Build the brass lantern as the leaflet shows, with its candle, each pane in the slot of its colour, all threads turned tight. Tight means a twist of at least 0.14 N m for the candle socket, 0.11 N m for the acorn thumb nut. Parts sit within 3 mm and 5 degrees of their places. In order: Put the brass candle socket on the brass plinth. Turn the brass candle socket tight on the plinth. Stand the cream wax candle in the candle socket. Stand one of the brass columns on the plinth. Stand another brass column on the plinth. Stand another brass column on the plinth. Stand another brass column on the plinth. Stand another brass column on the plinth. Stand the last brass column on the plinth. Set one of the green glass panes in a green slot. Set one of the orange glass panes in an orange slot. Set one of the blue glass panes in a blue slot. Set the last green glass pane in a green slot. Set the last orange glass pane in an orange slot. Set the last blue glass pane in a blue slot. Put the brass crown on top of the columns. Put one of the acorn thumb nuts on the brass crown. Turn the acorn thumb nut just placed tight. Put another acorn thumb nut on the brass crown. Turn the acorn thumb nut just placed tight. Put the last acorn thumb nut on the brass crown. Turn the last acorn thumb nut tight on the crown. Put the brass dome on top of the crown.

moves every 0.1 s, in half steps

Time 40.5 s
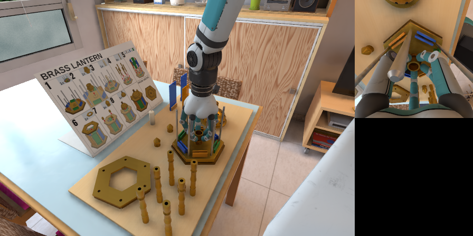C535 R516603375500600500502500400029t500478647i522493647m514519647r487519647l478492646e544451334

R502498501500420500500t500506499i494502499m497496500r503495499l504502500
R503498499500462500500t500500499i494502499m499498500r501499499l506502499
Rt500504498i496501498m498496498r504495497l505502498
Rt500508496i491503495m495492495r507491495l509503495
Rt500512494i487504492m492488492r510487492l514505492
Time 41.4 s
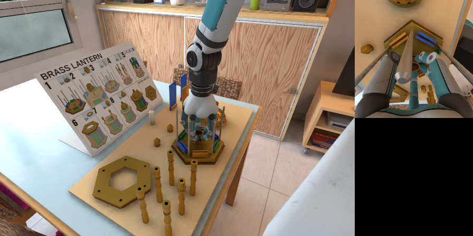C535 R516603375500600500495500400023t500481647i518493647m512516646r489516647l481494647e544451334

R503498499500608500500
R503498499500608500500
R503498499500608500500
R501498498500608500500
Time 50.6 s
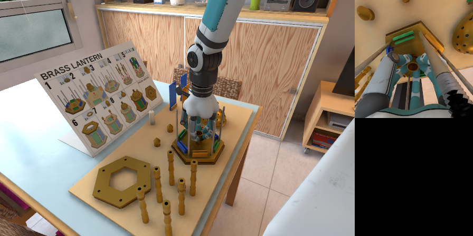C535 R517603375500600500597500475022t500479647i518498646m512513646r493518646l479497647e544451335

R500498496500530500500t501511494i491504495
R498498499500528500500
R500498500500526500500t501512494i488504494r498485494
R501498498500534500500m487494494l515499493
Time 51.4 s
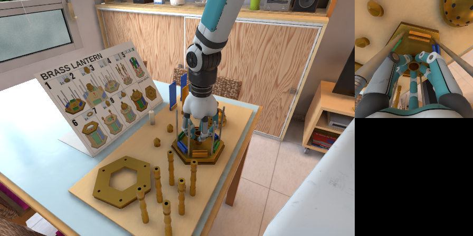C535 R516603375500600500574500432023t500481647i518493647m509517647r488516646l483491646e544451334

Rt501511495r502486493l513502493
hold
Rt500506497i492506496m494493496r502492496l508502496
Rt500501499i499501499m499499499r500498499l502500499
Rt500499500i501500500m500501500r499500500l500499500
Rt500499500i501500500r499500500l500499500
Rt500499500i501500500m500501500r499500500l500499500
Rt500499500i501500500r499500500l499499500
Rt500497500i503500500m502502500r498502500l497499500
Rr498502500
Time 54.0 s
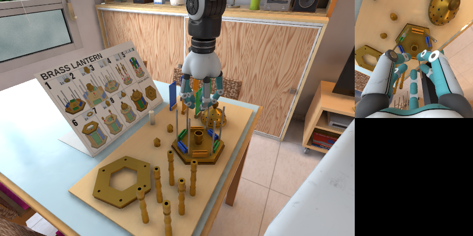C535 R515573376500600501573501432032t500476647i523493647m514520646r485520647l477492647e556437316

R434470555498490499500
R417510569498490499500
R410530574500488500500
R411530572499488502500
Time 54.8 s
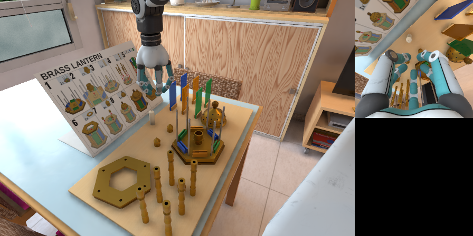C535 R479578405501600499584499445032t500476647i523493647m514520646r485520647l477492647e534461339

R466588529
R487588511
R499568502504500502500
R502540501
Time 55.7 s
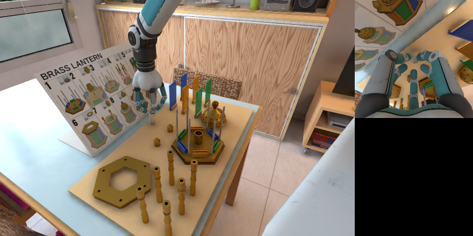C535 R474598409500600500585500447032t500476647i523493647m514520646r485520647l477492647e527475346

R504506500
R507516499
R504524500
R503524499t500503500i498501500m500499500r501499500l501501500
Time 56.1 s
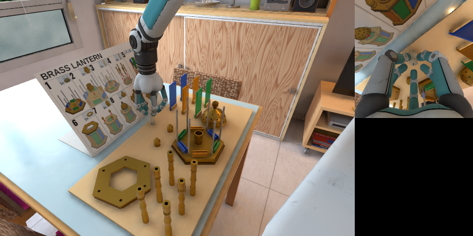C535 R474600409500600500585500447032t500476647i523493647m514520646r485520647l477492647e527476346

R501518498t500506500i494502500m498496500r503496500l505502500
R503510499
Rt500506500i494502500m497496501r503496500l505501500
Rt500506500i494502500m497496501r503496500l505501500
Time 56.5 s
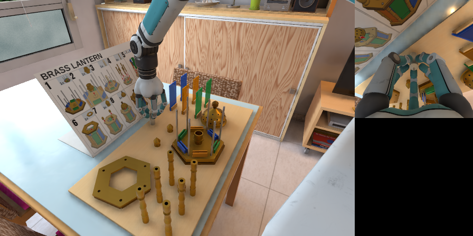C535 R474604409500600500585500447023t500482647i517495647m512516647r488516647l481494647e526478347

Rt500506500i494502500m497496500r503496500l505502500
Rt500501499i496501499m496495499r501499499l505502499
Rt500503498i495501497m497496498r503496498l503501498
Rt500507496i491503494m495493495r506492495l507502495
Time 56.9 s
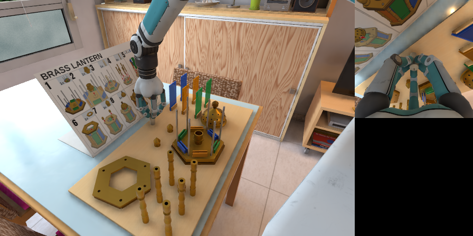C535 R474604409500600500585500447018t500484647i515495648m510514648r489515647l484495647e526478347

Rt500510495i487504492m492489492r508489493l512504493
Rt500510495i486505492m492489492r509488492l513504493
R501494498
R503478499r509489493
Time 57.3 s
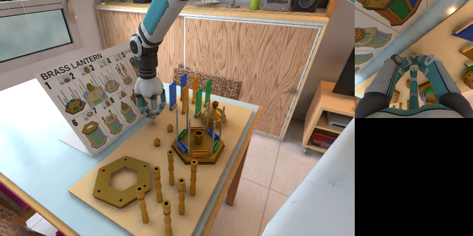C535 R474604409500600500585500447016t500486647i514495647m510513647r489514647l485495646e526478347

R504456497i487504493
R514424492
R527402480
R552404460
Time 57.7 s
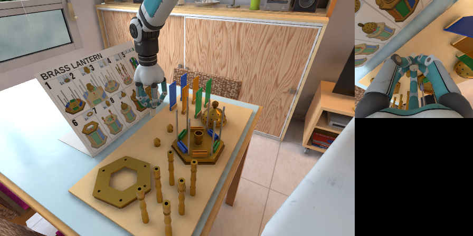C535 R477590407500600501585501447016t500486647i514495647m510513647r489514647l485495646e530467342

R577422439
R591436429
R595442426
R595446426
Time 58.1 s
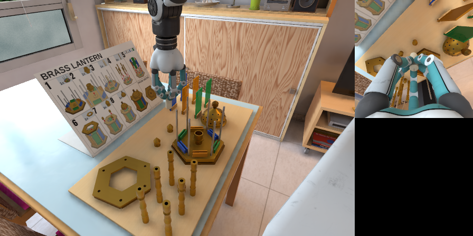C535 R492576395499600501585501447016t500486647i514495647m510513647r489514647l485495646e544448329

R595450426498502499500
R595470426
R586500431
R555552457
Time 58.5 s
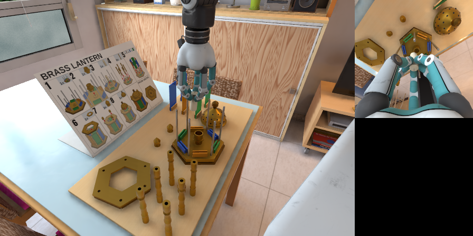C535 R514569377499600501584501446016t500486647i514495647m510513647r489514647l485495646e557437316

R523590483
R506586497
R502554501
R503524499500500500500
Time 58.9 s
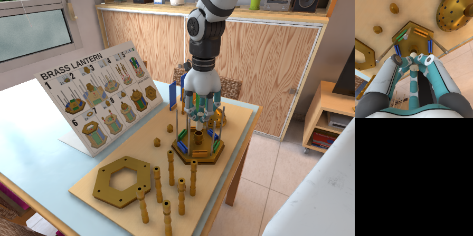C535 R516585375500600500584500446016t500486647i514495647m510513647r489514647l485495646e551442324

hold
hold
hold
Ri488505493m492490494
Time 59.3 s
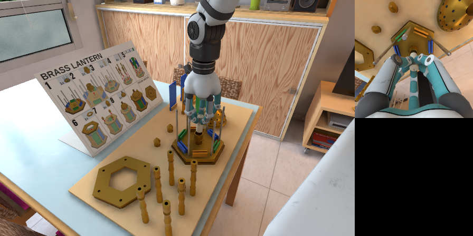C535 R516586375500600500584500446016t500486647i514495647m510513647r489514647l485495646e551442324

hold
hold
R499502502
R498506504
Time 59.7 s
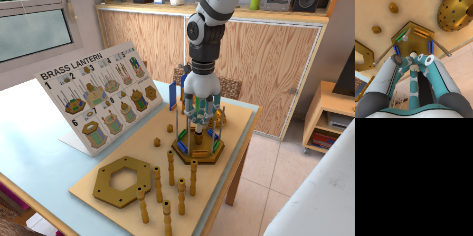C535 R516587375500600500584500446016t500486647i514496647m510514647r489514647l485495646e551442325

R499510502
R503514499
R503516499
R503514499
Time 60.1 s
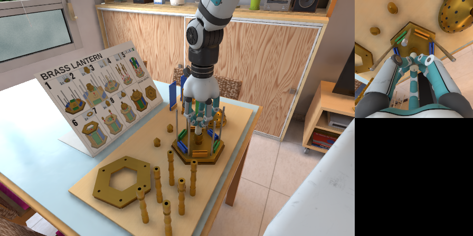C535 R516589376500600500584500446016t500486647i514496647m510514647r489514647l485495646e550444327

R503510499
R503510499
hold
hold
R502502501
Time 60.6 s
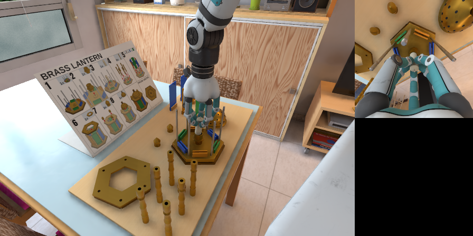C535 R516589375500600500584500446016t500487646i514496647m510514647r489515647l485495646e549444327

R503494499
R503486499
R503480499m492489492r509488492
hold
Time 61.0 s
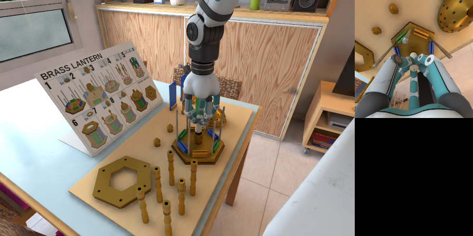C535 R516587376500600500584500446016t500486647i514496647m510514647r489514647l485495646e551443325

R501494498
hold
hold
hold
R503500499
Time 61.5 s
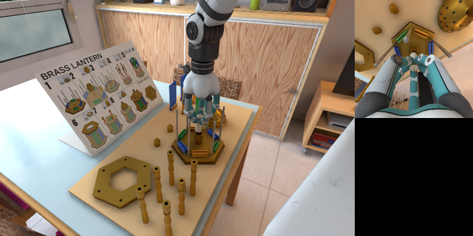C535 R516587375500600500584500446016t500486647i514496647m510514647r489514647l485495646e551442325

R502502501
R502508501
R500514500
R501516498
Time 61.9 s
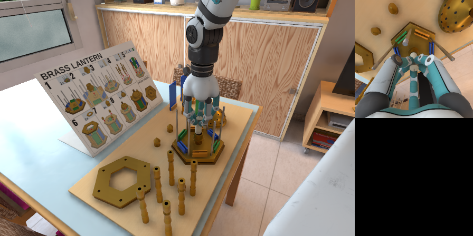C535 R516589376500600500584500446016t500486647i514496647m510514647r489514647l485495646e550443326

R503514499
R504510497
hold
hold
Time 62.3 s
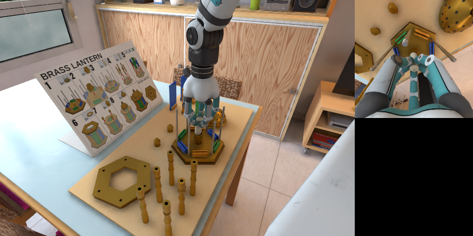C535 R516589376500600500584500446016t500486646i514496647m510514647r489514647l485495646e549444327

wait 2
R503506499
R501504498
R501502498
hold
R503500499
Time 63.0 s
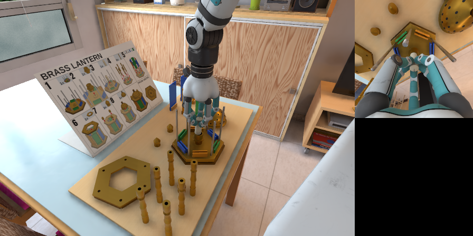C535 R516589376500600500584500446016t500486647i514496647m510514647r489514647l485495646e549444327

R504498500
hold
R506496497
hold
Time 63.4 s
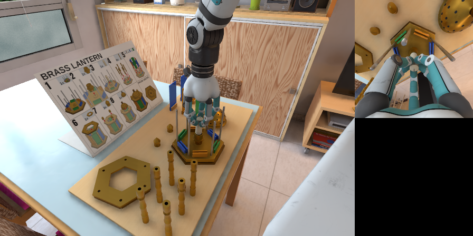C535 R516589375500600500584500446016t500486647i514496647m510514647r489514647l485495646e550444326

R503500499
R500502500
R500502500t499509496m492490494r510488492l512505494
R503502499
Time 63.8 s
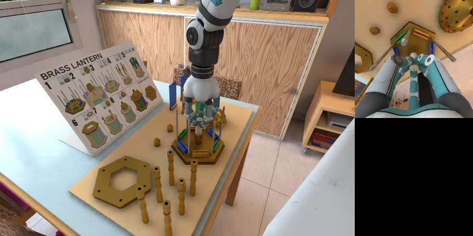C535 R516589375500600500584500446016t500486647i514496647m510514647r489514647l485495647e550444327

R503502499
R501502498
R500502500
R502502501
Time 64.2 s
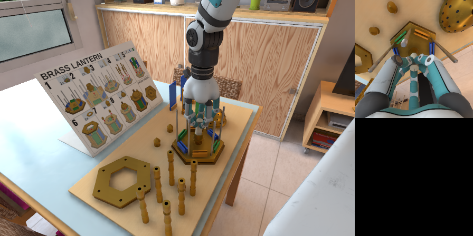C535 R516590375500600500584500446016t500486647i514496647m510514647r489515647l485495647e549444327

R503502499
R503504499
hold
R502502501
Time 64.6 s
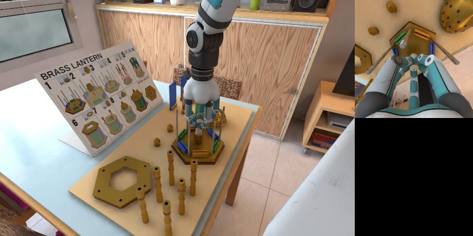C535 R516591375500600500584500446016t500486647i514496647m510514647r489515647l485495647e549445328

R501502498
R501502498
R503502499t499509495i489504494l512504493
R503502499
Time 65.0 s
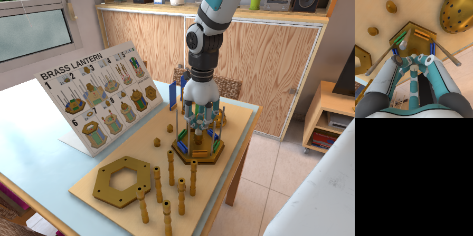C535 R516592375500600500584500446016t500486647i514496647m510514647r489515647l485495647e549445328

R503502499
R503502499
R502502501
R502502501
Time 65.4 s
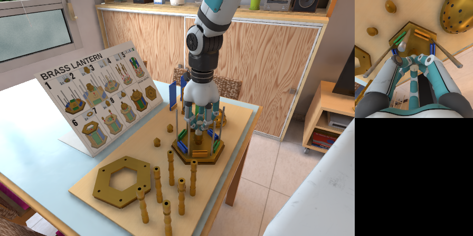C535 R516593375500600500584500446016t500487647i514496647m510514647r489515647l485495647e548445329

R501502498
R501502498
R503502499
R503502499
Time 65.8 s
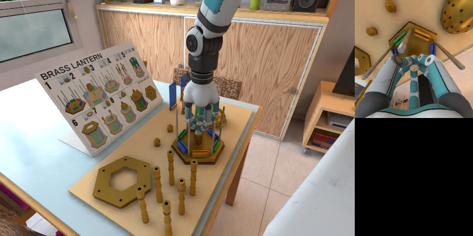C535 R516593375500600500584500446016t500487647i514496647m510514647r489515647l485495646e548446329

R503504499
R503504499499500497500
R503504499
hold
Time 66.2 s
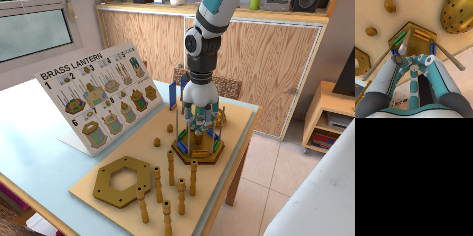C535 R516594376501600500584499446016t500487647i514496647m510514647r490515647l485495646e547446329

hold
hold
R503502499
hold
R503498499
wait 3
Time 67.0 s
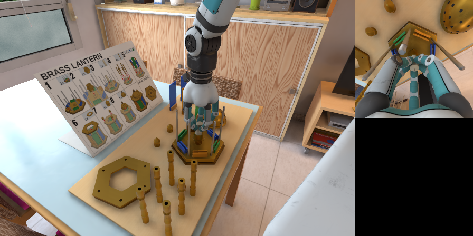C535 R516593376501600499584499446016t500487647i514496647m510514647r490515647l485495646e547446329

hold
R503500499501500503500t500505497i493503496m494494496r506492495l508502496
Rt500501499i499501499m499499499r501499499l501500499
Rt500499500i501500500m500501500r500501500l499500500
Rm500501500r500501500
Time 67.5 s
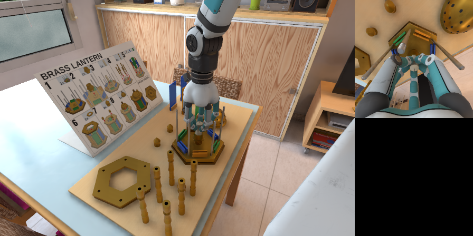C535 R516593376500600500584500446019t500485647i515496647m511515647r489516647l483495647e548446329

Rt500499500i501500500m501501500r500501500
Rr500501500l499500500
Rt500496500i504499500m503503500r498503500l496499500
Rt500492499i508497499m504505499r496505499l492497499
Ri506497500l494498500
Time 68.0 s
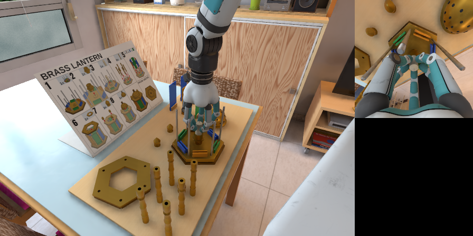C535 R516594376500600500584500446027t500481647i519495647m513518647r487519647l480494646e548446329

Rt500496500i504498500m501502500r498502500l497499500
Rm499500500r500499500
R500488500m499499500r501498500
R500474500
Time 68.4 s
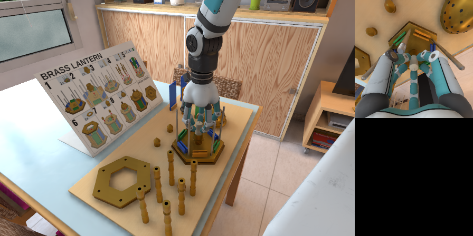C535 R516593376500600500584500446032t500477647i523493647m514520647r485520646l477493646e548446329

R503450499
R503426499
R503414499
R503416499
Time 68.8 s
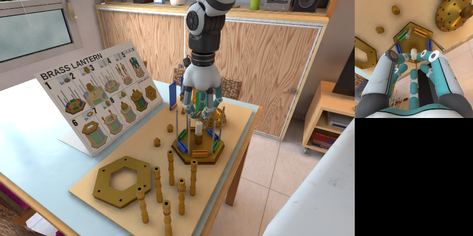C535 R516579375500600500584500446031t500477647i523493647m514519646r486519646l477493646e554439320

R502434501
R502456501
R503476499
hold
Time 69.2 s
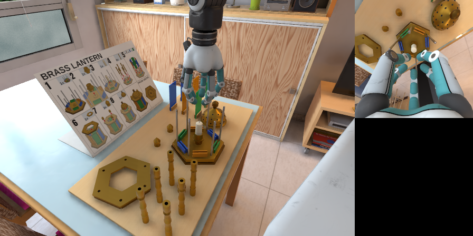C535 R516569376500600500584500446031t500477647i523493647m514519646r486519646l477493646e558436314

hold
hold
hold
Rt500499501i501499500m501501501r499501501l499499501
Rt500487504i518494505m508510504r492510504l487495504
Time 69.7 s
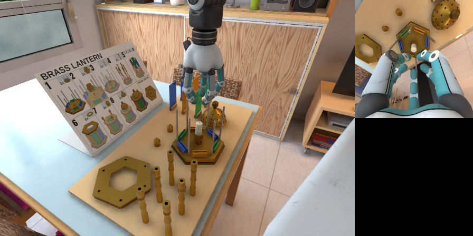C535 R516569375500600500584500446031t500476647i523493647m514520647r486519647l477493647e558436314

Rt500465506i544486505m521529506r479529506l450483504
Rt500450502i574476490m532544502r470542502l428477493
Rt500452496i569478479m530542496r470542496l433478483
Rt500468494i545485479r480528494l459487482
